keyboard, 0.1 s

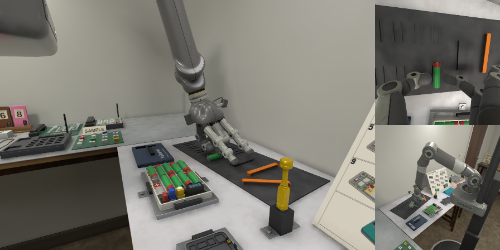R 85 241 607, 29 96 -2, 47 -16 -87, 24, tips 0 -25 158, 30 122 159, 0 23 160, -30 125 157. Camera 270, -1 24 97, 100 3 0

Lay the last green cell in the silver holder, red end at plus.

> d1 f3 s1 x5 thumb 0 2 0 middle 0 -2 0
